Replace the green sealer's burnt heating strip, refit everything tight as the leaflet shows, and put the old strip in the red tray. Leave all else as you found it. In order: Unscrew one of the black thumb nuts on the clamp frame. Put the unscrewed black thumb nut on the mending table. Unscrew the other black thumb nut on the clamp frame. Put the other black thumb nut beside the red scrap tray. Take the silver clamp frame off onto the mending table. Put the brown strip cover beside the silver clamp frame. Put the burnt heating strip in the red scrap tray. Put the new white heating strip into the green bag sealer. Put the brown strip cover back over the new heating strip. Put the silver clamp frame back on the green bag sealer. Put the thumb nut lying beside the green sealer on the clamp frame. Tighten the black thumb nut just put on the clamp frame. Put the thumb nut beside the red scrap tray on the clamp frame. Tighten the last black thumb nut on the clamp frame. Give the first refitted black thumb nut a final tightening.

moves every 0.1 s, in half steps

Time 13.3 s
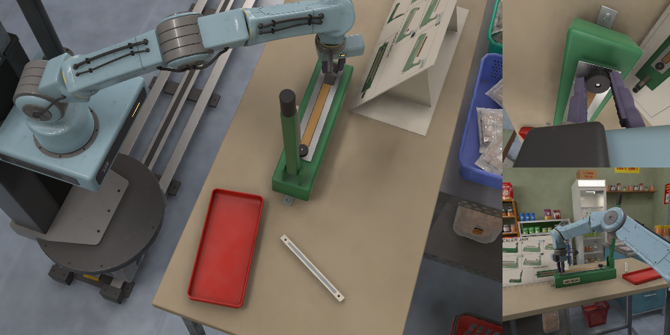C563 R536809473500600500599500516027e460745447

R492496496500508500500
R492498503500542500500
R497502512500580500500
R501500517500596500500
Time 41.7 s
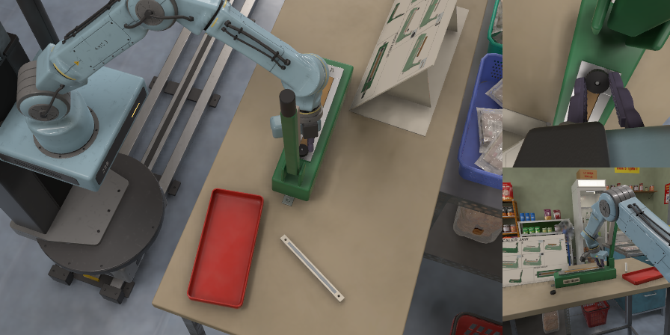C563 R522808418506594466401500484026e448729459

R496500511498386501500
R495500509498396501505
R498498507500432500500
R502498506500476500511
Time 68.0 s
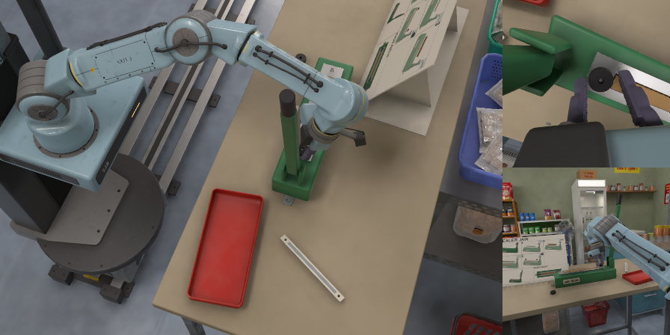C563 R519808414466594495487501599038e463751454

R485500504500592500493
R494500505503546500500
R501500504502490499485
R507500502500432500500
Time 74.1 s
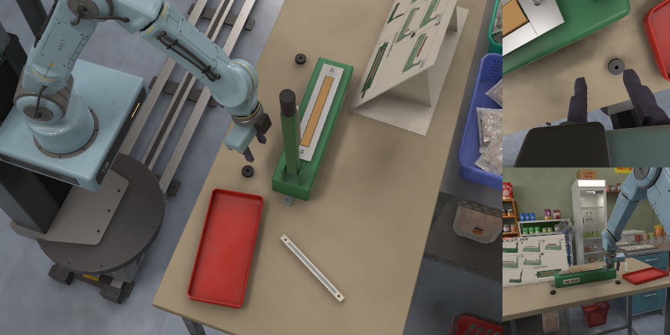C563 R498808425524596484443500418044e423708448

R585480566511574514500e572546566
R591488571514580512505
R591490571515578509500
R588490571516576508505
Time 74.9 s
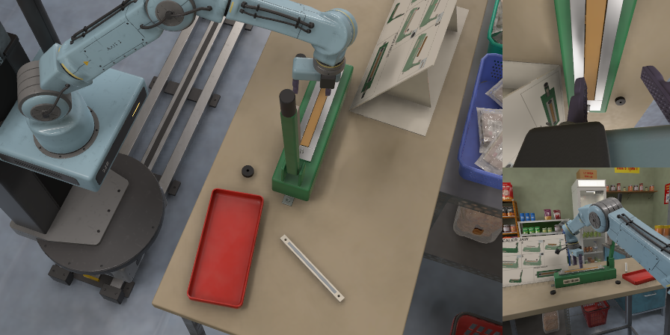C563 R535803454499600495401500516062e454737466

R555496541510546497500
R537496524509530498500
R520498510506514498500
R507502502502504499503
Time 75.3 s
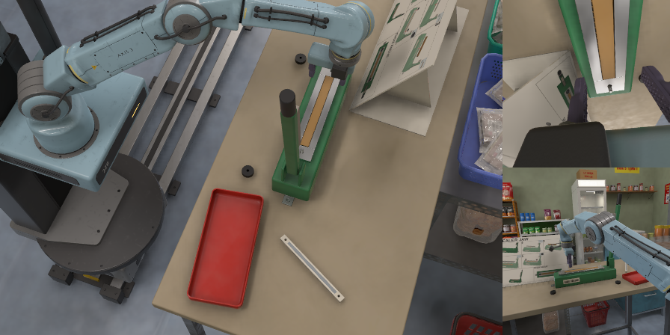C563 R542802460500600500406500535062e461748466

R500502500500500500503
hold
hold
hold
R496504485
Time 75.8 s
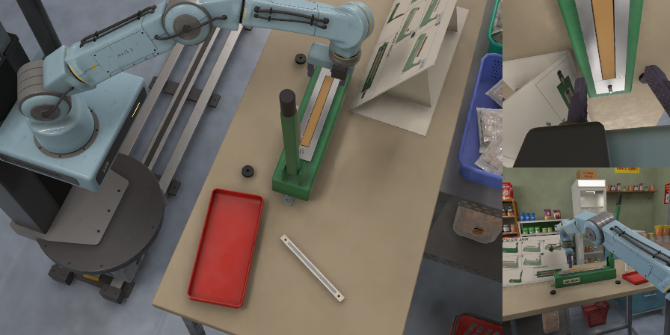C563 R542802460500600500406500535065e461748466

R489508470
R482514451
R479520440
R480524442
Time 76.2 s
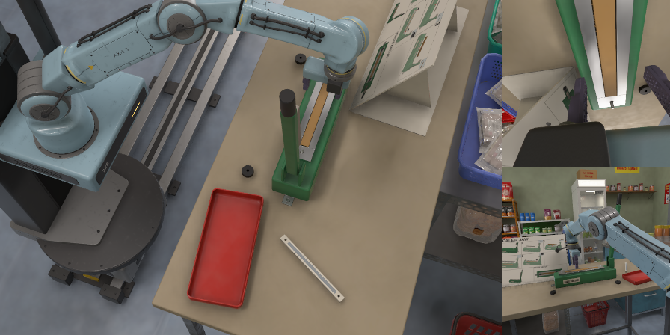C563 R539805452500600500406500534065e459744463

R484528457
R490528475499500498500
R496528488499500498491
R494516499
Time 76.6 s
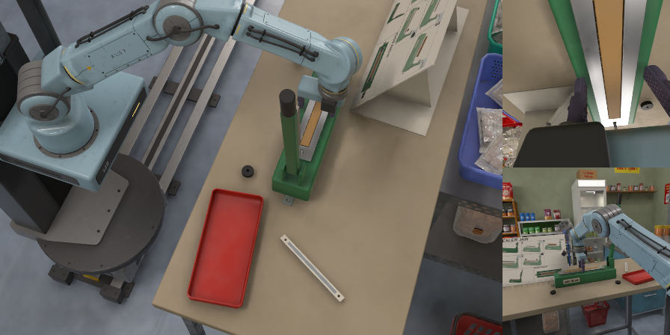C563 R536811443500600500406501534063e458742461

R492506503
R494500502
hold
hold
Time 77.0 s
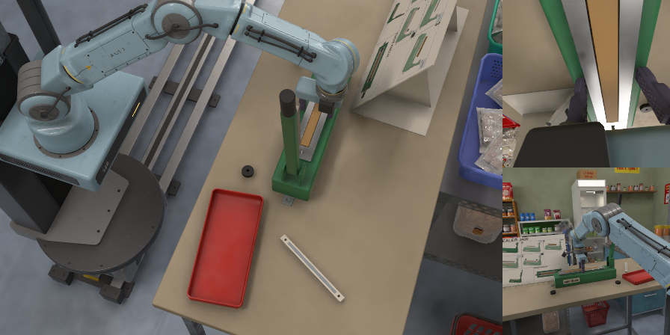C563 R535812444500600500406501534056e457741461

R498498501500502500489
hold
R500500500
hold
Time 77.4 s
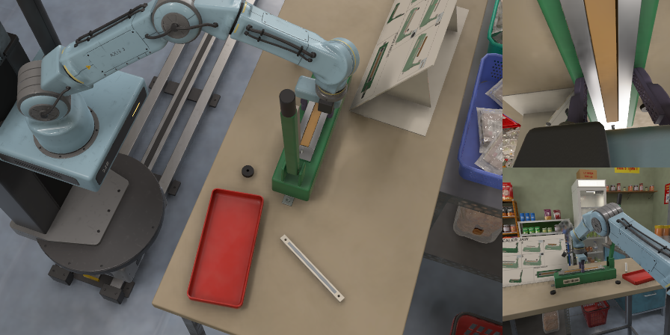C563 R535812444500600500406501535052e457741461

hold
hold
R500500500500500500490
hold
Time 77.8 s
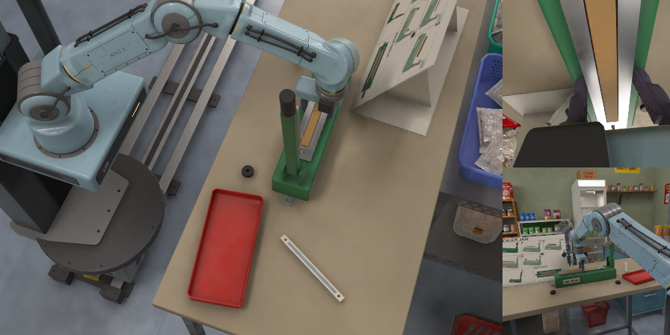C563 R535812444500600500406500535051e457741461

hold
hold
hold
R500478500
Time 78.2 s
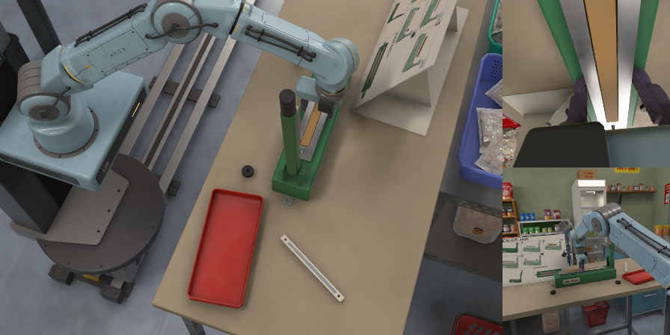C563 R535812444500600500406500535051e457741461

R498456501
R490450503
R478464507
R455492517
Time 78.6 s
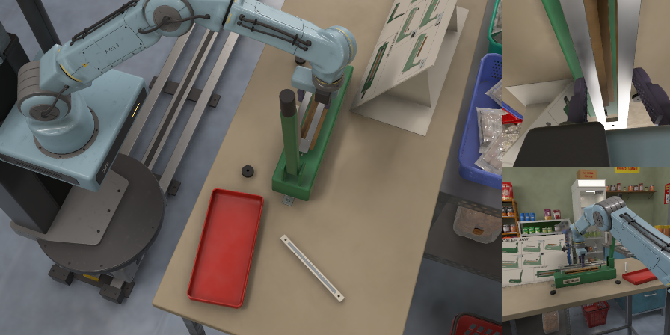C563 R533803445501600500406501535051e454736462

R431520526
R418540531
R418550531501500502500
R439552522
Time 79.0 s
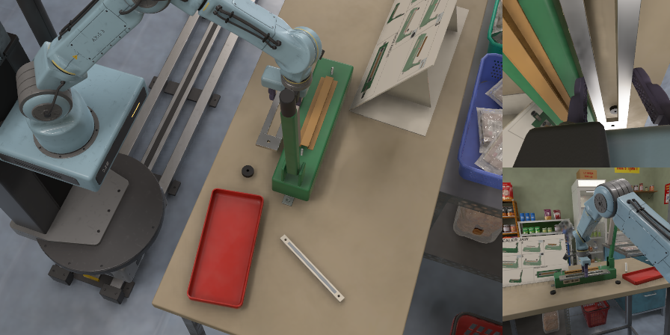C563 R516811451501600500406501535051e444725468

R461550512
R478550507
R487548505
R492546503
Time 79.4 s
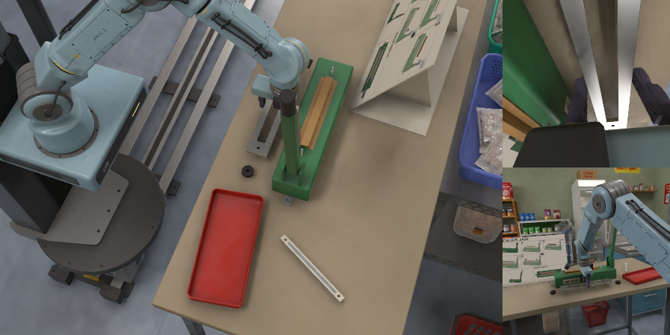C563 R510824453500600500406500535051e444726470

R497538500
R500522500
hold
R498500501
hold
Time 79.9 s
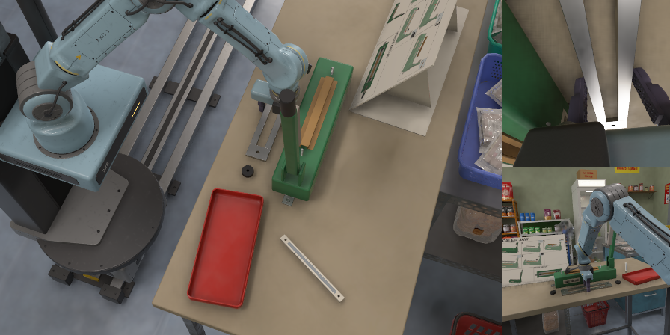C563 R510828453500600500406500535051e446728470

R500502500500500500510
R500502500500500500505
R500500500
hold
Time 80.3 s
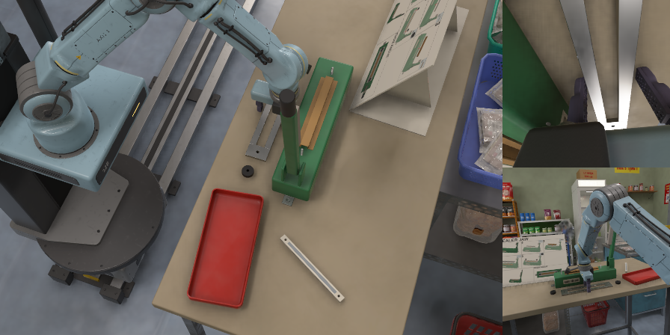C563 R510828453500600500406500535056e446728470

R502500499500500500508
R504498499
R506494498
R504476499
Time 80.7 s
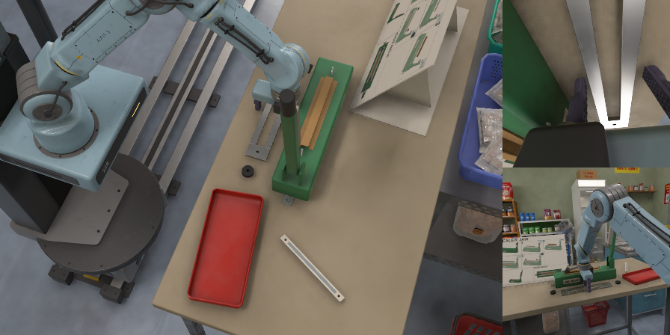C563 R511827453500600500406500535064e446729470

R504456499
R512436503
R526428507500500500485
R550430515
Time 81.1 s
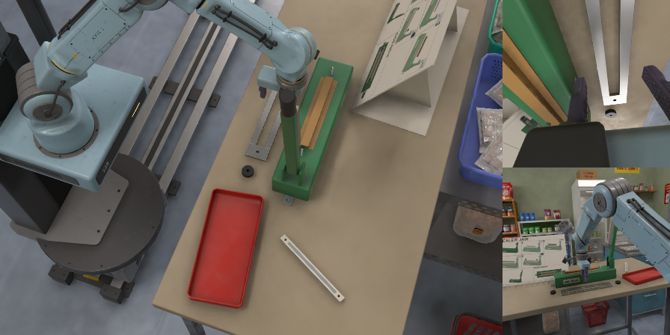C563 R515813454500600500406500535060e443725469

R573436522500500500474
R583454524
R581470523500500500490
R573480519
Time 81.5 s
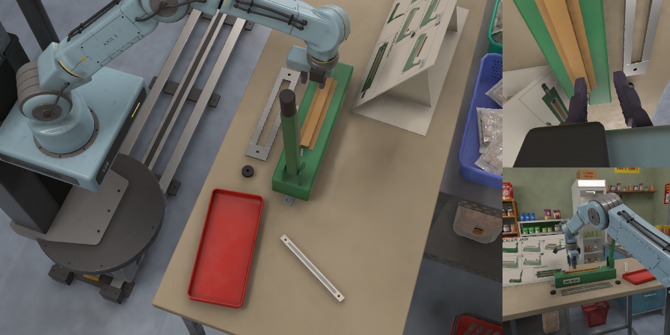C563 R532803459500600500406500535032e451734469

R557486514
R533492510
hold
hold
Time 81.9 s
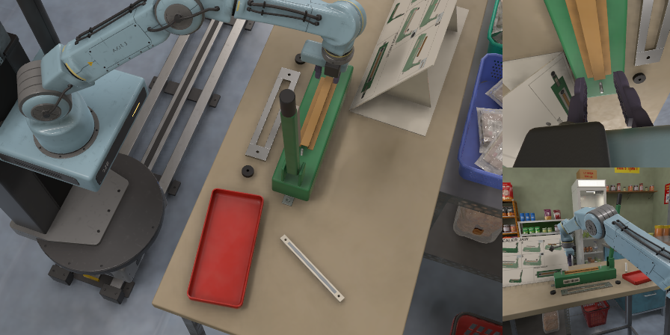C563 R538801461500600500406500535032e457743468

hold
R499502498
R496510488
R493520478
R492532473
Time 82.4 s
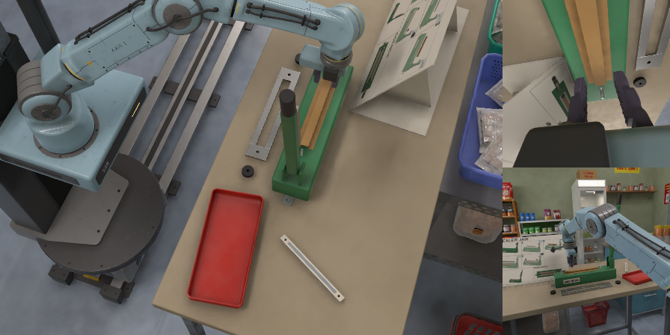C563 R537804458500600500406500535032e457742467

R490536475
R494536482
R497528492500500500492
R494516499
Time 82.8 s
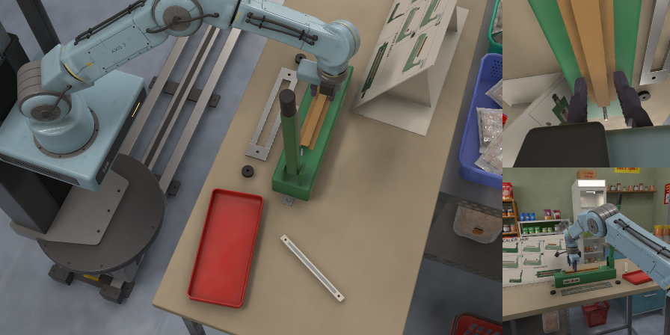C563 R536810454500600500406500535032e457742466

R491506502
R494500502
hold
hold
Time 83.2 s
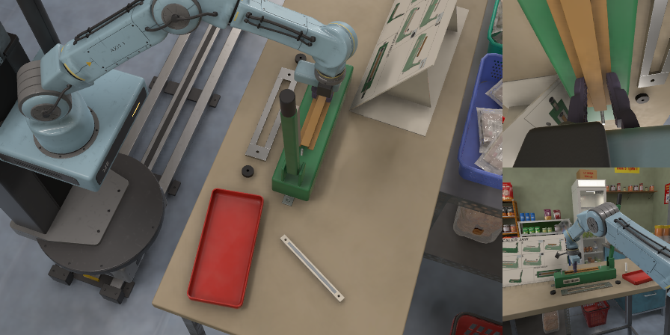C563 R535812455500600500406500535024e456741467

R500498500500500500491
R500500500
hold
hold
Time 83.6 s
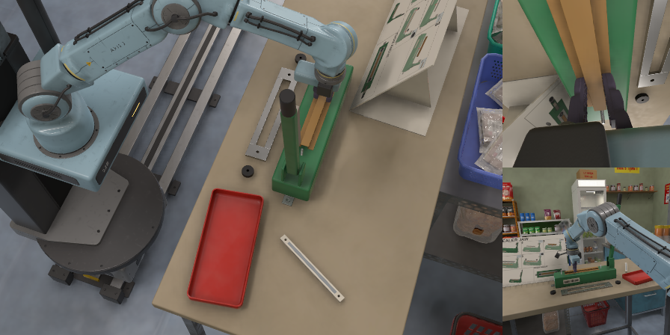C563 R535812455500600500406500535019e456741467

hold
R500500500500500500495
hold
hold
R500480500
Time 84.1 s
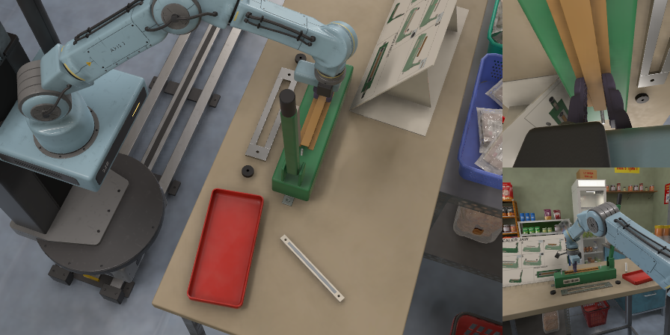C563 R535812455500600500406500535019e456741467

R496460501
R485454504
R470466511
R449494519
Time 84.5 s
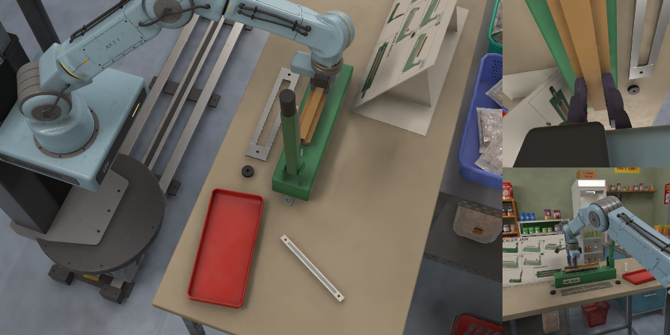C563 R531803456500600500406500535019e452735468

R430522527
R415542531
R405550534
R400554535
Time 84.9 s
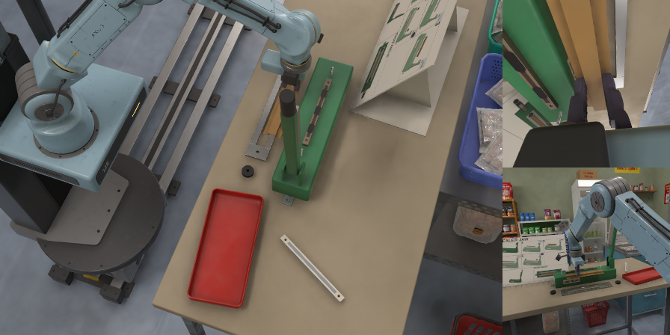C563 R513811463501600500406501535019e440724474

R406552533
R426548525
R450544517
R473544511
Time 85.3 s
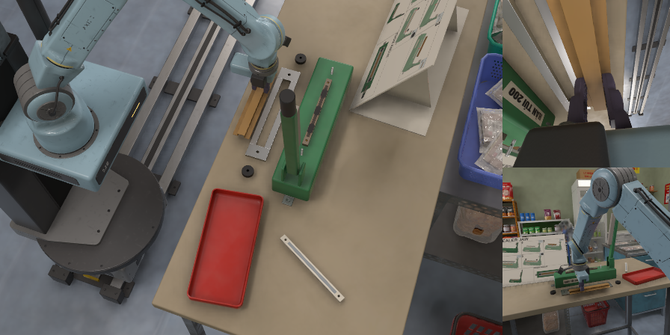C563 R497822468501600500406501535019e434719477

R489536506
R498522501
hold
hold
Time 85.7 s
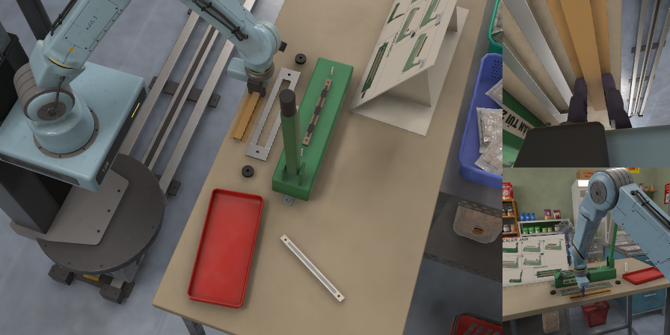C563 R496827469500600500406500535019e436721478

R500500500
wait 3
R500500500500500500510
R500500500500500500505
hold
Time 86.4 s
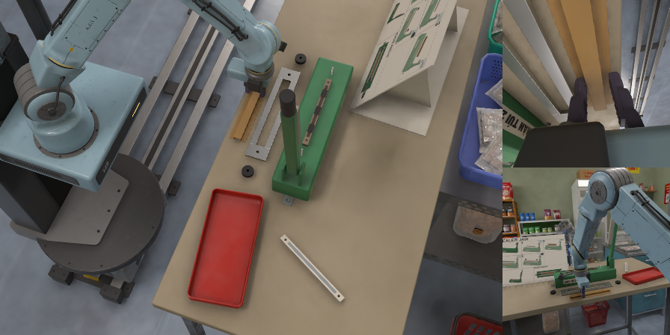C563 R496827469500600500406500535026e436721478

hold
R502500499500500500508
R506500498
R508492497
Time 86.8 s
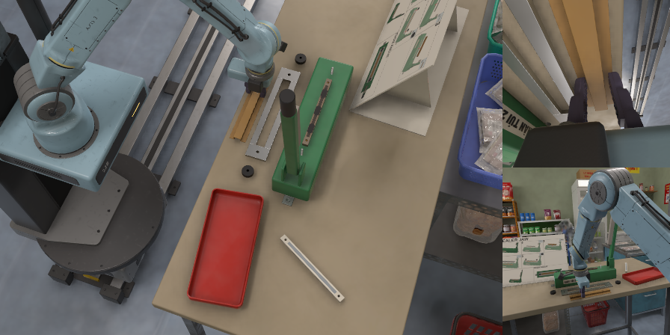C563 R496827469500600500406500535026e436721478

R503474498
R506454498
R519440495
R543438490
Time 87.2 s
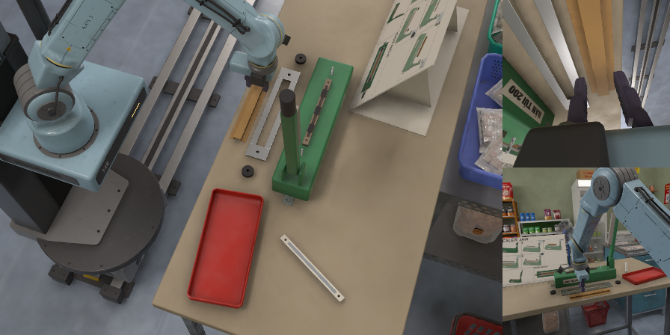C563 R499818468500600500406500535032e433718477

R569448481
R590462475500500500496
R603468473
R603470473500498500495
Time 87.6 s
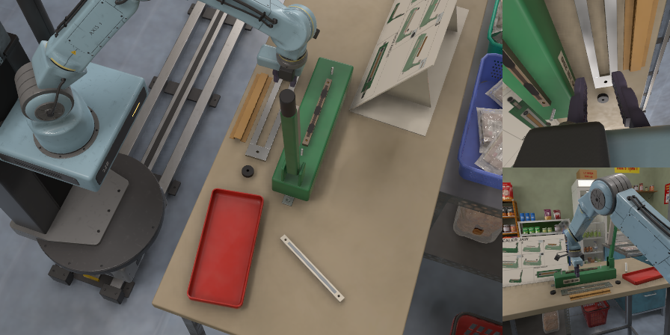C563 R514809464500600500406500535030e442725473

R596472473
R581476477
R559484484
R539492492
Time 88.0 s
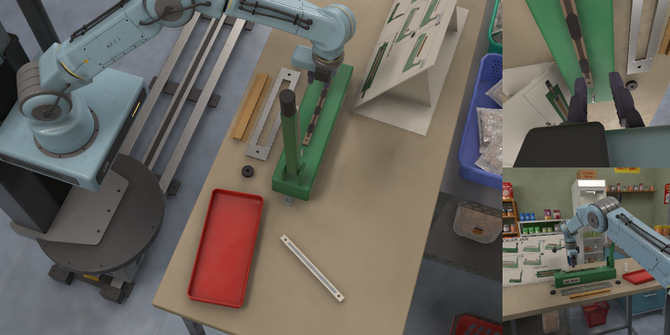C563 R533803458500600500406500534027e454738468

R518498496
R504500499
hold
hold
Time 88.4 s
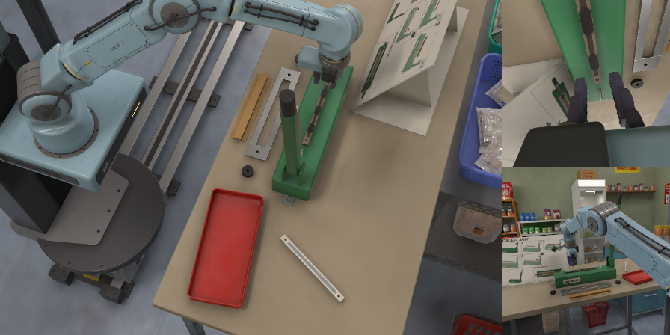C563 R536802458500600500406500534027e456740467

R494508482
R488516461500502500500
R481526446
R478532443
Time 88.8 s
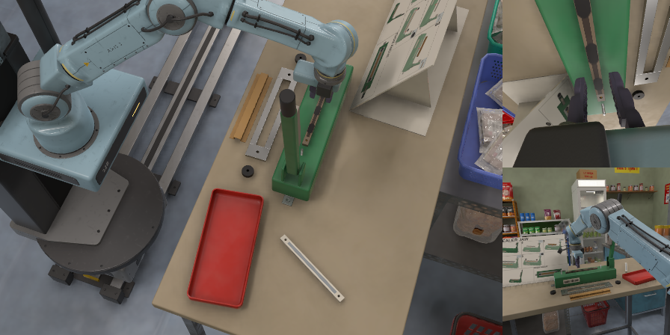C563 R534805450500600500406500535027e455738464

R485534461
R494534482500500500491
R495524497
R491506502
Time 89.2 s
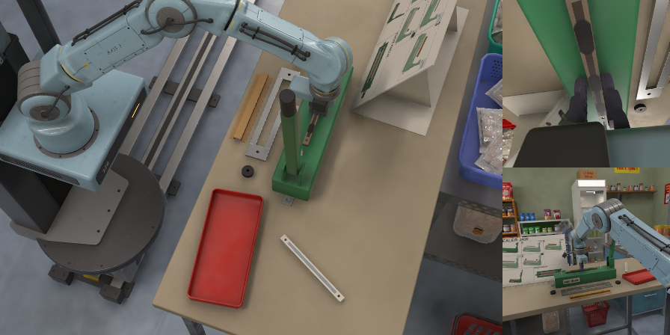C563 R531812445500600500406500535018e455738462

hold
hold
hold
R500500500500500500492
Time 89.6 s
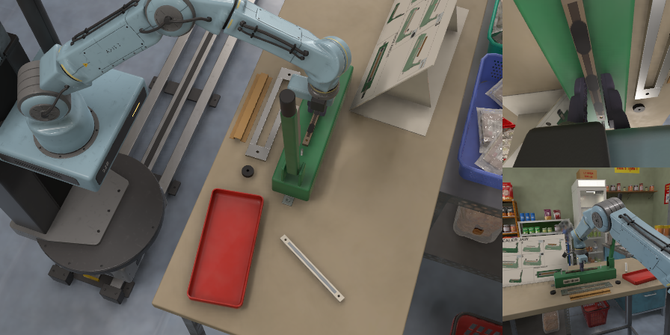C563 R531812445500600500406500535018e454737463

hold
hold
R500500500
hold
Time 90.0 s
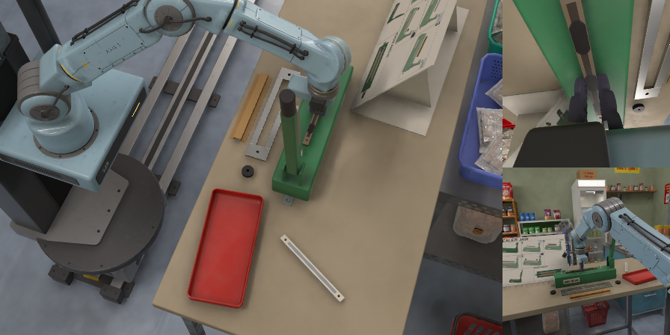C563 R531812445500600500406500535013e454737463

R500500500500500500496
R500500500500500500504
hold
hold
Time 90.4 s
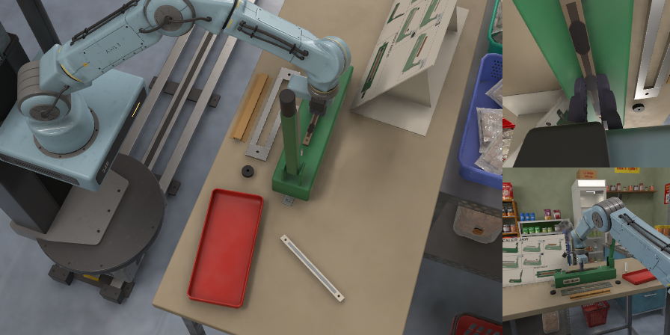C563 R531812445500600500406500535013e454737463

R499480498
R495462497
R476460489
R456472479
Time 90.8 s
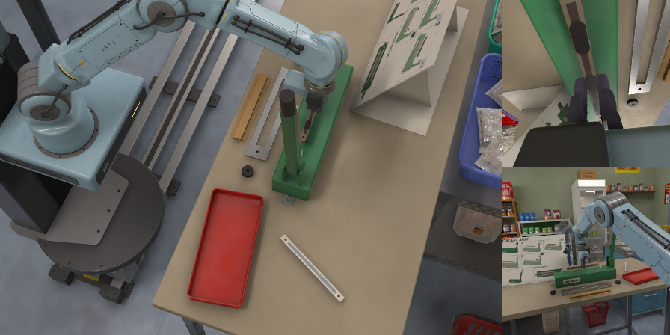C563 R527805444500600500406500535013e451733462

R429482464
R407488453
R396490445
R394492439
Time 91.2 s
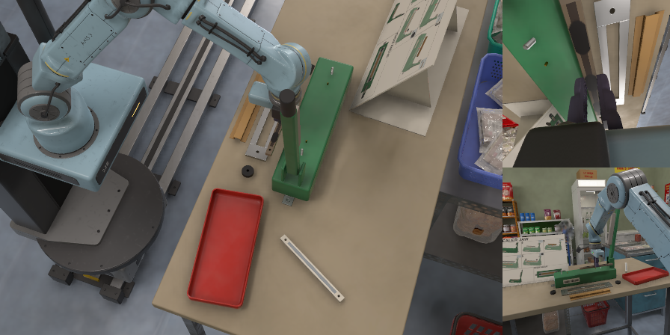C563 R506803433501600500406501535013e438719459

R403498428498498501500
R413504415498496501500
R428510404501494502500
R440514394501492502500
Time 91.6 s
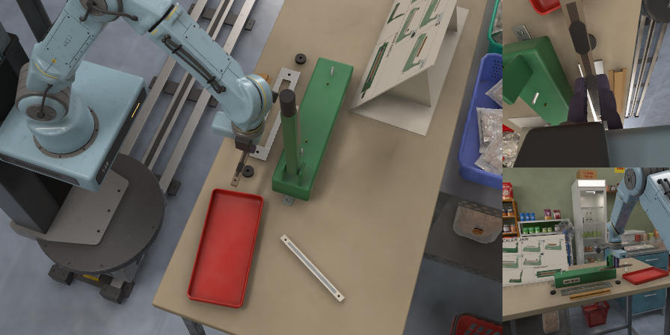C563 R488804414500600501405500531013e428711451

R456520389498492501500
R468524385498492501500
R477526383500492500500
R480528384500490500500
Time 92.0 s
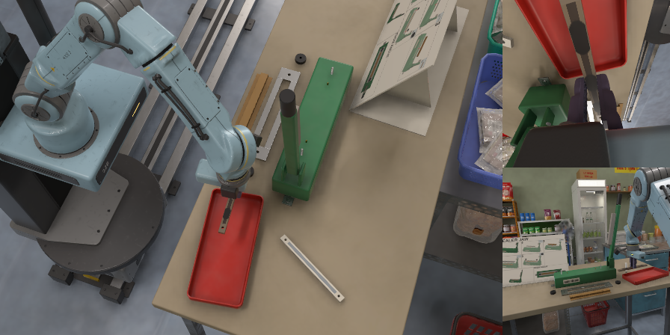C563 R481809389500600501403500525013e430714438

R479526389499490498500
R482522405499492498500
R487516431
R492512458498498501500
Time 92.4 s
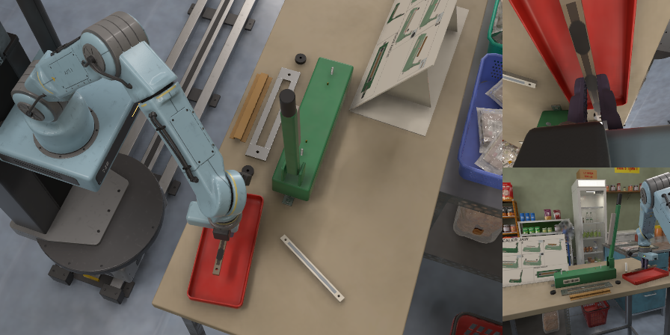C563 R478814370500600500402500520013e433720425

R496504482500498500500
R499500496
hold
hold
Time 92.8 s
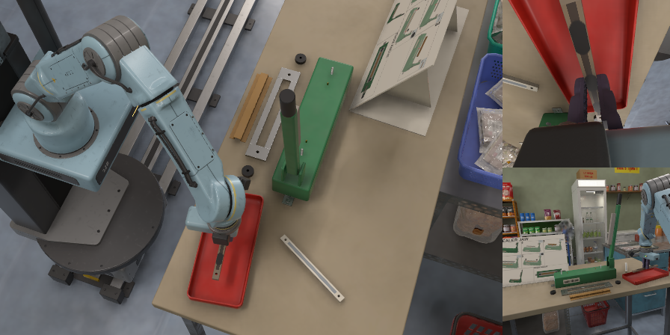C563 R478814369500600500402500519013e433721423

R500500500
R499502498
R502516496500498500500
R503530495
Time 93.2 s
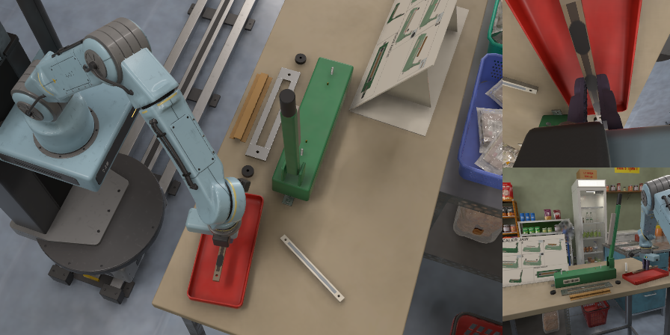C563 R478817368500600500402500518013e434721422

R503540495498498501500
R502542496
R502540496500498500500
R500530497
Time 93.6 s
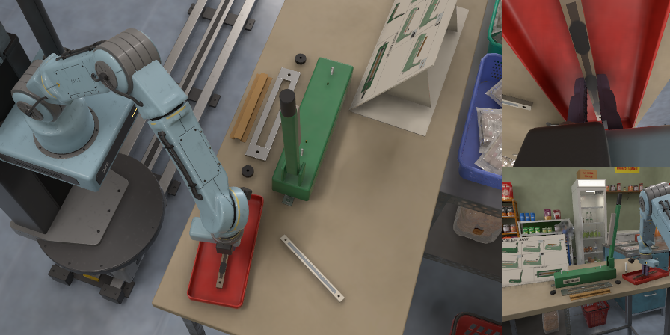C563 R478825368500600500402500517013e437726420

R500516500
hold
hold
R500500500
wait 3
R500500500500500500510
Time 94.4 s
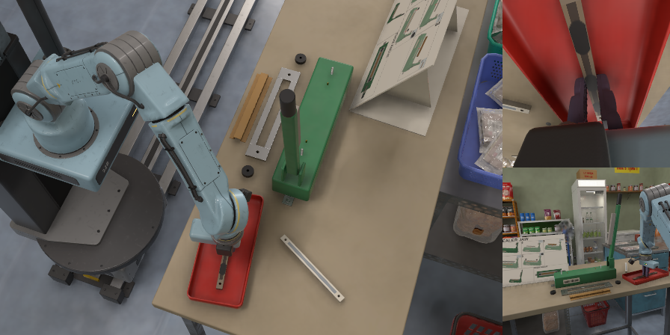C563 R478826367500600500401500517013e438726419

R500500500500500500505
hold
hold
R500500500500500500508
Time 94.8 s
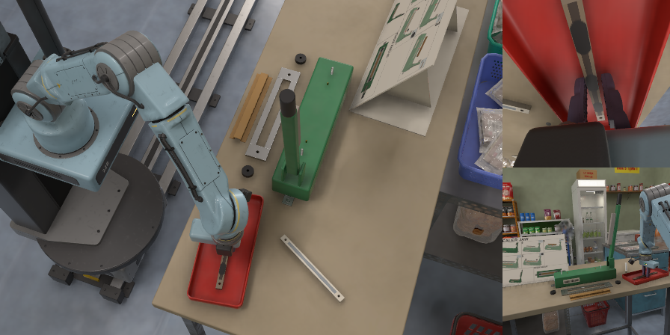C563 R478826367500600500401500517018e438726419

R503500500
R507498499
R507484499
R503464500
